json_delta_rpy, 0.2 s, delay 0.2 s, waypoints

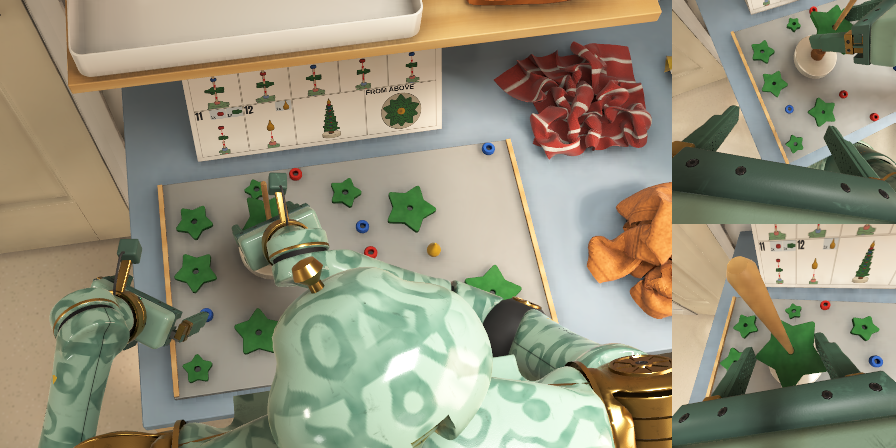R 472 91 128, 62 20 -76, 31 -95 0, 76. L 352 244 174, 41 -28 -87, -57 -82 -1, 110. Base. Camera -66 71 1333, 39 -6 -92, -15 -99 0

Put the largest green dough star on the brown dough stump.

{"right": {"position": {"x": -0.2, "y": 0.0, "z": -48.1}, "rotation": {"roll": 0.1, "pitch": 0.0, "yaw": 0.1}, "grip": 0.68}, "left": {"position": {"x": 0.3, "y": 0.7, "z": 0.3}, "rotation": {"roll": 0.1, "pitch": -0.1, "yaw": 0.0}}}
